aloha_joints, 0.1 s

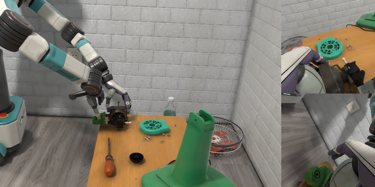R joints 88 78 -100 97 -47 40 62, 500 -339 353, 24 6 -97, -11 99 3, 93, tips 15 -10 122, 24 104 119, 6 104 123, -8 32 78, -18 33 70. L joints 78 -11 -89 59 22 -45 90, 598 -305 332, -13 -45 -88, -98 16 7, 73, tips 13 -8 123, 21 -97 121, 4 -95 124, -13 -94 120, -28 -91 104. Torso joints 7. Camera 435 -1469 951, 20 89 -41, 98 -20 4
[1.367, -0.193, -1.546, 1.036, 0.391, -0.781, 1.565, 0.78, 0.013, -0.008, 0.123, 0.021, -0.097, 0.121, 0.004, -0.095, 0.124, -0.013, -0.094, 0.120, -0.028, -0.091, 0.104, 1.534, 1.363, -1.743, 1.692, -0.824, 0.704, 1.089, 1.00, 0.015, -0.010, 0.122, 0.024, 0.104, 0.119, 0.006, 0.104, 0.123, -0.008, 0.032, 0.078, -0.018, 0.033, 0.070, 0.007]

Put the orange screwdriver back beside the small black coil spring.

[1.370, -0.190, -1.544, 1.045, 0.398, -0.788, 1.562, 0.65, 0.013, -0.007, 0.123, 0.022, -0.097, 0.121, 0.004, -0.096, 0.124, -0.013, -0.095, 0.120, -0.028, -0.091, 0.104, 1.531, 1.371, -1.736, 1.679, -0.813, 0.722, 1.071, 0.92, 0.015, -0.002, 0.122, 0.024, 0.097, 0.121, 0.006, 0.095, 0.123, -0.008, 0.032, 0.078, -0.018, 0.033, 0.071, 0.007]
